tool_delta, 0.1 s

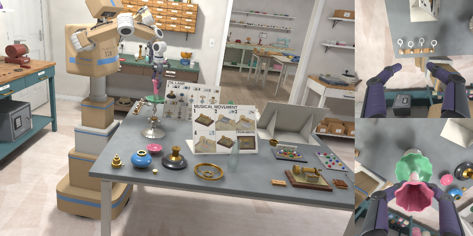R -83 439 1638, 0 100 -1, 53 -1 -85, 22, tips 0 -19 145, 0 19 146. L -166 375 2117, 0 100 1, -8 1 -100, 52, tips 0 35 145, 0 -34 146. Base. Camera 766, 4 36 93, 99 -10 0

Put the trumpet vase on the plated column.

R500500504500500500485t500524489i500460477 L500500500500500500499t500500500i500499500 B500500500
